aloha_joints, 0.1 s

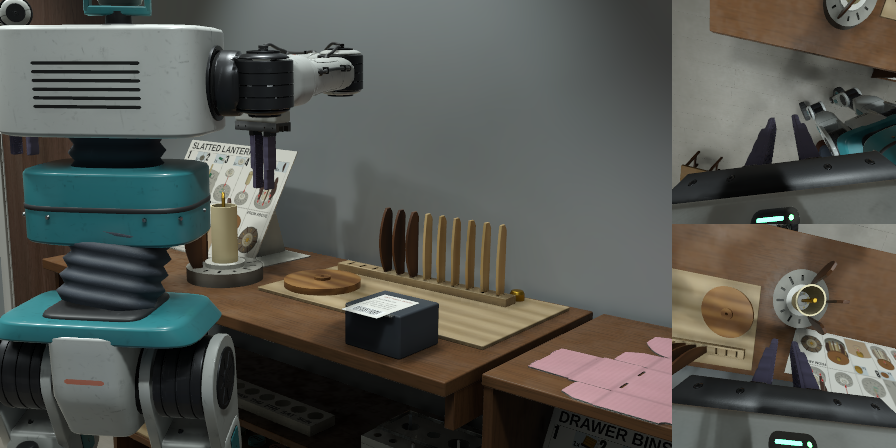R joints 93 18 -90 65 91 -91 -101, 574 -117 208, 1 0 -100, 53 85 0, 23. L joints 112 76 -85 132 112 -105 44, 300 299 308, 0 0 -100, -26 -97 0, 30. Torso joints 400. Base. Camera -1257 -539 482, 97 14 -19, 14 -99 0
[1.953, 1.330, -1.490, 2.308, 1.951, -1.834, 0.776, 0.23, 1.616, 0.322, -1.574, 1.134, 1.595, -1.594, -1.769, 0.18, 0.400, 0.000, 0.000, 0.000]

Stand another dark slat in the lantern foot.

[1.954, 1.329, -1.490, 2.308, 1.951, -1.835, 0.777, 0.23, 1.602, 0.427, -1.556, 1.199, 1.589, -1.605, -1.363, 0.18, 0.400, 0.000, 0.000, 0.000]
